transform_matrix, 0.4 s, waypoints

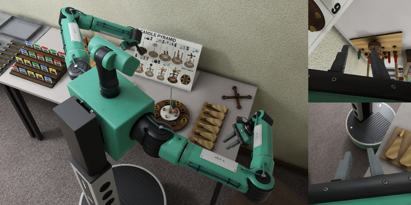R 412 -381 189, -59 37 -72, 53 85 0, 30. L 528 497 185, 9 59 -80, -99 14 0, 42. Base. Camera -389 -718 1473, 44 46 -77, 72 -70 -1
right matrix: -0.611 0.530 -0.589 0.412 0.383 0.848 0.365 -0.381 0.693 -0.003 -0.721 0.189; gripper: 0.030
left matrix: -0.112 -0.990 0.086 0.528 -0.797 0.142 0.587 0.497 -0.594 -0.003 -0.805 0.185; gripper: 0.042
base: 0.000 0.000 0.000

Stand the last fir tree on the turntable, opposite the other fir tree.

right matrix: -0.611 0.529 -0.589 0.412 0.383 0.848 0.365 -0.381 0.693 -0.002 -0.721 0.189
left matrix: -0.252 -0.946 0.203 0.533 -0.752 0.324 0.574 0.601 -0.609 -0.008 -0.793 0.193
